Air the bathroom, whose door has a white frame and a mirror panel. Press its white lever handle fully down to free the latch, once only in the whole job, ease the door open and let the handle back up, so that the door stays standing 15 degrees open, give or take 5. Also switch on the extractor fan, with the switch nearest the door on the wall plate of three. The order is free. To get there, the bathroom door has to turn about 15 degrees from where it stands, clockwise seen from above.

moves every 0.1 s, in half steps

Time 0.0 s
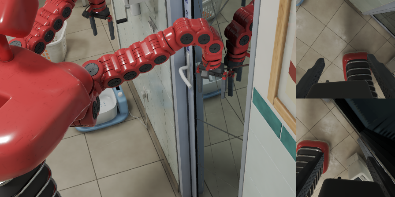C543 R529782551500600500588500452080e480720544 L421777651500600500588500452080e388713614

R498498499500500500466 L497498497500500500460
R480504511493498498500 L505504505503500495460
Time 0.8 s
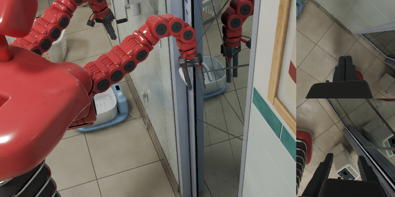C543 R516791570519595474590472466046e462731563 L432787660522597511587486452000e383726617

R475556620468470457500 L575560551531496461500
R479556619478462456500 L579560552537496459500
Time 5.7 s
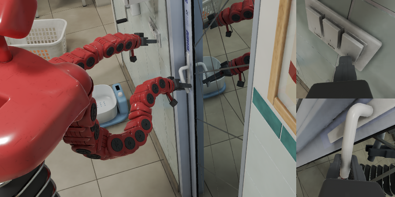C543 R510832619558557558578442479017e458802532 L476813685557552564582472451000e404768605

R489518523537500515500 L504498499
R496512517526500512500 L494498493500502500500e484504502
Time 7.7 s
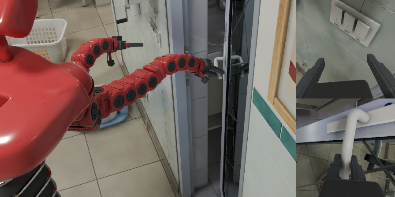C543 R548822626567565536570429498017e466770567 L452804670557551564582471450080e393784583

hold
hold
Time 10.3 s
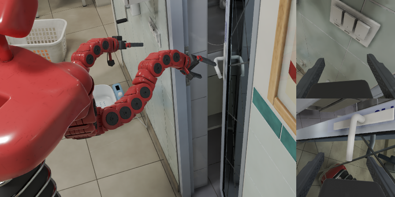C543 R531810619567565536570428499080e461777552 L452804670557551564582471450080e392783583

hold
R490494494
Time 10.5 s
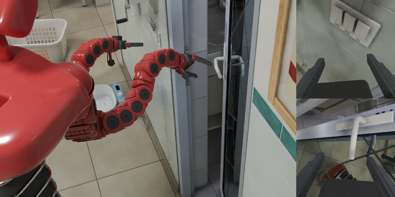C543 R528808619567565536570428499080e461777550 L452804671557551564582471450080e392783583

hold
L497498497
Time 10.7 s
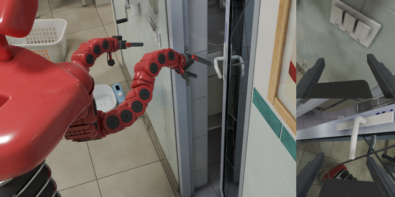C543 R527808619567565536570428499080e461777550 L452805671557551564582471450080e392783583

R498496499
hold
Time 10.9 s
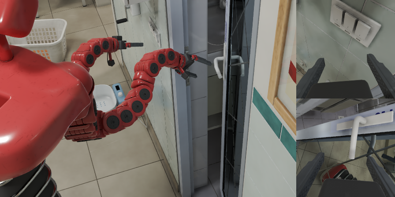C543 R527808619567565536570429499080e461777550 L452805671557551564582471450080e392783583

hold
hold
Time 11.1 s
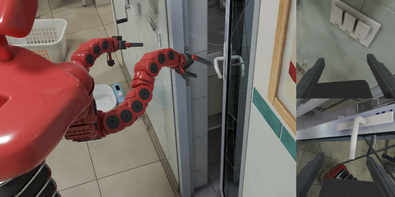C543 R527808619567565536570429499080e460777550 L452805671557551564582471450080e392783583

hold
L500496498
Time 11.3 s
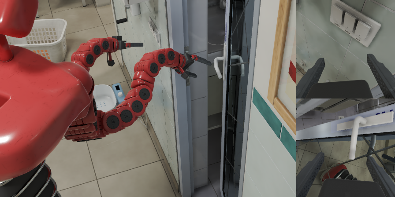C543 R527808619567565536570429499080e460777550 L452805671557551564582471450080e392783583

hold
hold
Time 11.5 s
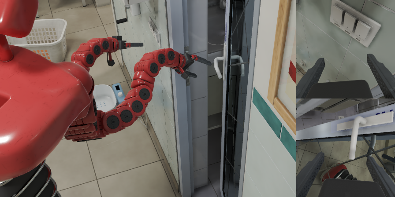C543 R527808619567565536570429499080e460777550 L452804671557551564582471450080e392783583

hold
hold
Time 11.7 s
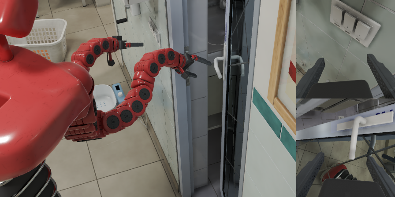C543 R527808619567565536570429499080e460777550 L452804671557551564582471450080e392783583

hold
hold
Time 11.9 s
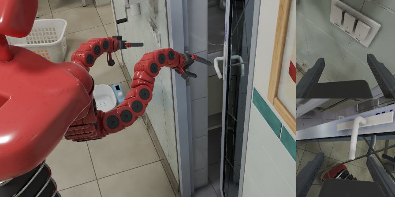C543 R527808619567565536570429499080e460777550 L452804671557551564582471450080e392783583

hold
hold
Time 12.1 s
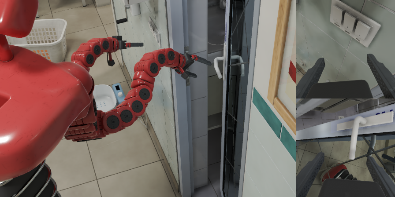C543 R527808619567565536570429499080e460777550 L452804671557551564582471450080e392783583

hold
hold
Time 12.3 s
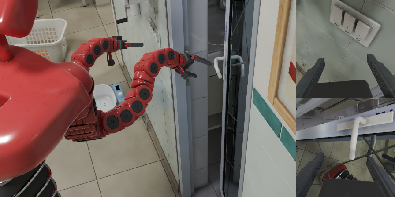C543 R527808619567565536570429499080e460777550 L452804671557551564582471450080e392783583

hold
hold
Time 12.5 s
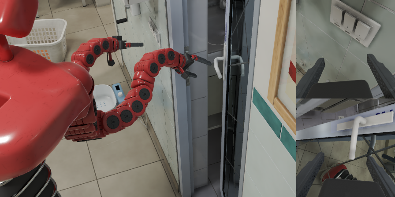C543 R527808619567565536570429499080e460777550 L452805671557551564582471450080e392783583

hold
hold
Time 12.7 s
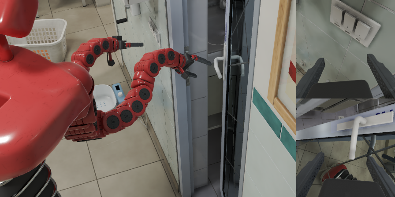C543 R527808619567565536570429499080e460777550 L452804671557551564582471450080e392783583

hold
hold
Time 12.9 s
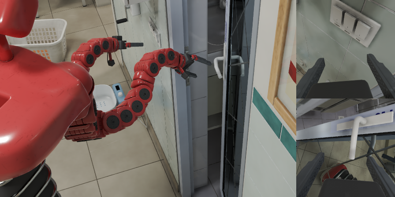C543 R527808619567565536570429499080e460777550 L452804671557551564582471450080e392783583

hold
hold
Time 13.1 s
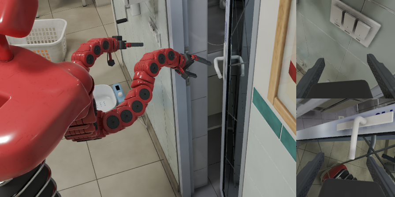C543 R527808619567565536570429499080e460777550 L452805671557551564582471450080e392783583

hold
hold
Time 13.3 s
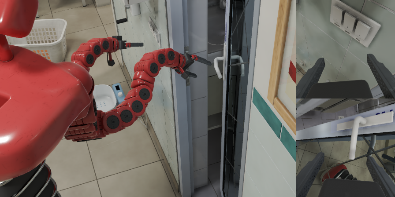C543 R527808619567565536570429499080e460777550 L452804671557551564582471450080e392783583

hold
hold
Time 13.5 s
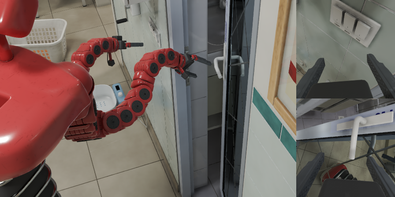C543 R527808619567565536570429499080e460777550 L452804671557551564582471450080e392783583

hold
hold
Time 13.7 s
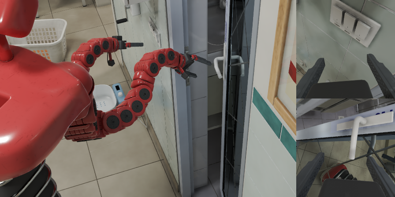C543 R527808619567565536570429499080e460777550 L452804671557551564582471450080e392783583

hold
hold
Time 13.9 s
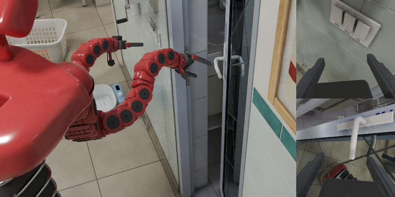C543 R527808619567565536570429499080e460777550 L452804671557551564582471450080e392783583

hold
hold
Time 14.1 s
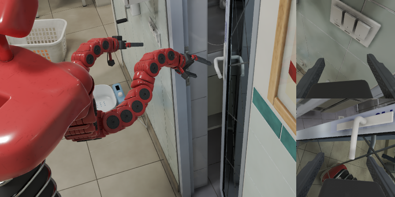C543 R527808619567565536570429499080e460777550 L452804671557551564582471450080e392783583

hold
hold
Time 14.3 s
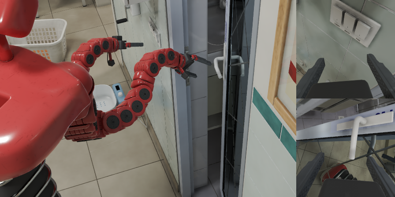C543 R527808619567565536570429499080e460777550 L452805671557551564582471450080e392783583

done
